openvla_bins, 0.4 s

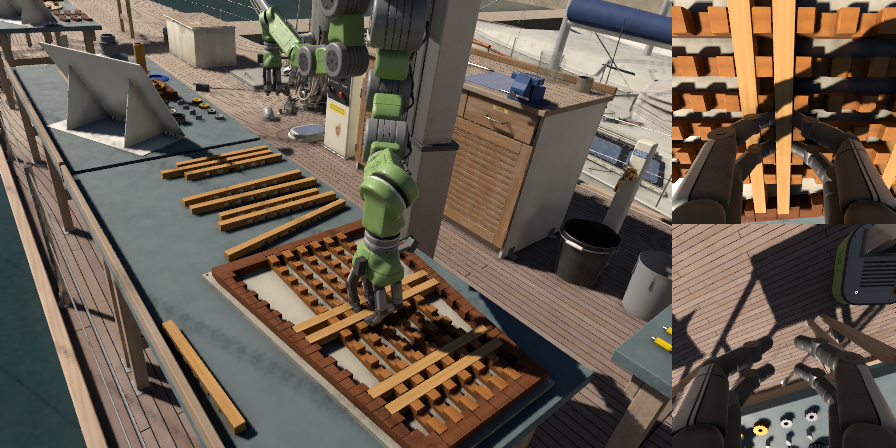R -246 -513 1840, -7 85 52, 28 52 -81, 23, tips 18 -19 146, 18 19 146, -18 19 146, -18 -19 146. L 66 162 896, -7 85 53, 57 47 -68, 11, tips 19 13 146, 18 -14 145, -18 -14 145, -18 14 146. Base. Camera 633, 7 -85 -52

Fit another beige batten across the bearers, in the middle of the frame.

128 128 128 128 128 128 46 128 128 128 128 128 128 128 128 128 128 128 128 128 128 128 128 128 128 30 128 147 136 128 102 142 128 101 141 128 155 142 128 128 128
